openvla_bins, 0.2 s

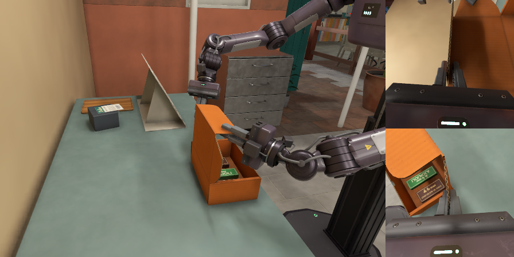R 20 -48 912, -22 96 -17, -96 -18 23, 2. L 90 5 692, -79 -39 48, -20 89 41, 11. Base. Camera 1314, 4 -89 -45

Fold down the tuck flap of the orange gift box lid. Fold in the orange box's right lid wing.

128 128 128 128 128 128 0 130 123 123 135 141 103 84 128 128 128
